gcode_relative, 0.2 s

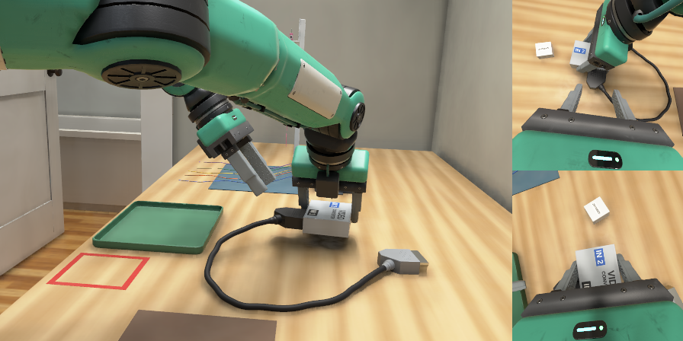R 866 -134 44, 37 35 -86, 69 -73 1, 70. L 761 -89 97, 44 -45 -78, -72 -69 -1, 58. Camera 318 -734 297, 54 81 -23, 84 -55 3

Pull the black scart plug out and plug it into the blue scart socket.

T1 G91 G1 X-7.4 Y2.3 Z3.2 A0.0 B0.0 C0.0 S59.7
T2 G91 G1 X2.7 Y-2.7 Z-3.0
